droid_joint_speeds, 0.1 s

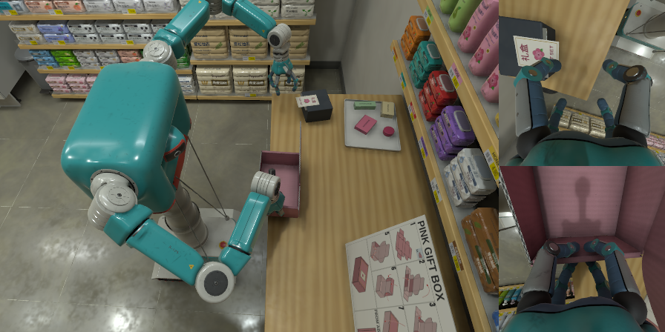R joints 56 40 -55 107 -116 90 -63, 447 -133 928, 14 13 -98, 68 -74 0, 13, tips 0 -14 122, 13 0 123, 0 13 123, -13 0 122. L joints 88 82 -96 99 -72 61 -88, 477 380 1006, 12 -18 -98, -47 -88 10, 79, tips 0 46 123, 46 0 123, 0 -46 123, -47 0 123. Torso joints 492. Base. Camera 430 -581 1891, -7 54 -84, 100 6 -5

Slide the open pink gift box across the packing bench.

[0.00, 0.03, 0.02, 0.06, 0.02, 0.03, 0.03, 1.00, 0.000, 0.000, 0.000, 0.000, 0.000, 0.000, 0.000, 0.000, 0.000, 0.000, 0.000, 0.000, 0.00, 0.00, 0.00, 0.00, 0.00, 0.00, 0.00, 0.37, 0.000, 0.000, 0.000, 0.000, 0.000, 0.000, 0.000, 0.000, 0.000, 0.000, 0.000, 0.000, 0.000, 0.000, 0.000, 0.00]
